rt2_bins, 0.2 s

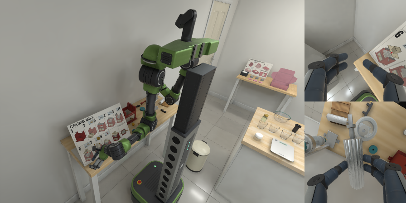R 461 -272 274, 4 -7 -100, -52 85 -8, 28, tips 0 -23 145, 12 22 146, -12 23 146. L 171 592 123, 41 50 -77, 78 -63 0, 32, tips 0 25 145, 12 -24 146, -12 -24 147. Base. Camera -421 886 981, 49 -69 -53, -76 -64 11

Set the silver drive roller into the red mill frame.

0 134 162 130 129 129 158 228 128 128 128 128 128 128 128 128 128 128 128 128 128 128 128 190 128 128 128 128 128 128 128 128 128 128 128 128
